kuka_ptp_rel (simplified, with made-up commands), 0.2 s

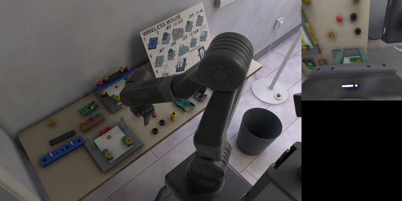R joints -26 12 112 0 55 116, 369 78 109, 0 0 -100, -100 -1 0, 44. Torso joints 365. Base. Camera -125 396 945, 51 -38 -77, -62 -79 -2

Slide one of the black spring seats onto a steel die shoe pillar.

PTP_REL {A1 3.24, A2 0.49, A3 5.85, A4 -0.02, A5 -6.35, A6 -3.20}
